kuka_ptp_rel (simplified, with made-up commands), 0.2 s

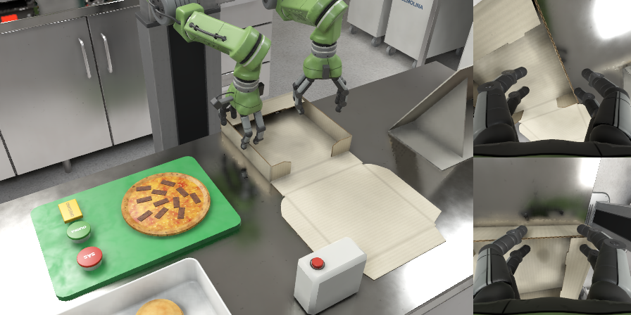R joints -8 6 53 37 133 133 -43, 521 -126 55, -17 0 -99, -98 -6 17, 79, tips 19 -47 147, 18 48 147, -18 56 146, -18 -48 147. L joints -14 17 32 59 49 -136 -52, 573 82 94, 2 3 -100, 45 89 3, 86, tips 18 54 147, 18 -48 147, -18 -48 147, -18 48 147. Torso joints 828. Base. Camera 1381 -633 780, -67 39 -63, 50 87 0

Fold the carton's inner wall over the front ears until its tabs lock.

R: PTP_REL {A1 0.02, A2 0.10, A3 -0.09, A4 -0.05, A5 0.04, A6 -0.05, A7 0.02}
R: GRIP(79.3)
L: PTP_REL {A1 0.01, A2 -5.29, A3 3.61, A4 3.92, A5 3.87, A6 -4.66, A7 -4.48}
L: GRIP(68.3)
L: SET_thumb({thumb_x 0.0, thumb_y -6.2, thumb_z 0.0})
L: SET_index({index_x 0.0, index_y 7.7, index_z 0.0})
L: SET_middle({middle_x 0.0, middle_y 7.5, middle_z 0.0})
L: SET_ring({ring_x 0.0, ring_y -7.5, ring_z 0.0})
